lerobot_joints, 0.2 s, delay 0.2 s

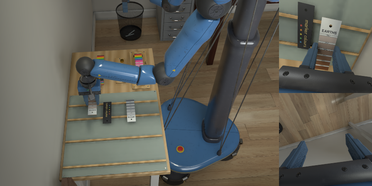R joints 33 15 98 0 -113 -33, 448 -454 94, 0 0 -100, 0 100 0, 94. L joints 4 17 88 0 -105 -86, 538 251 57, 0 1 -100, 99 14 0, 38. Torso joints 695. Base. Camera 260 1079 1121, 5 -64 -77, -100 -6 -1
{"right_j1.pos": 33.0, "right_j2.pos": 15.4, "right_j3.pos": 97.6, "right_j4.pos": 0.0, "right_j5.pos": -113.0, "right_j6.pos": -33.0, "right_grip.pos": 100, "left_j1.pos": 4.2, "left_j2.pos": 17.2, "left_j3.pos": 88.4, "left_j4.pos": -0.4, "left_j5.pos": -105.4, "left_j6.pos": -86.4, "left_grip.pos": 40, "t1.pos": 695.1, "forward.pos": 0.0, "left.pos": 0.0, "turn_left.pos": 0.0}

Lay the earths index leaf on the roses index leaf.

{"right_j1.pos": 33.0, "right_j2.pos": 15.4, "right_j3.pos": 97.7, "right_j4.pos": 0.0, "right_j5.pos": -113.0, "right_j6.pos": -33.0, "right_grip.pos": 100, "left_j1.pos": -5.2, "left_j2.pos": 8.3, "left_j3.pos": 103.2, "left_j4.pos": -0.3, "left_j5.pos": -111.8, "left_j6.pos": -77.0, "left_grip.pos": 36, "t1.pos": 695.1, "forward.pos": 0.0, "left.pos": 0.2, "turn_left.pos": 0.0}
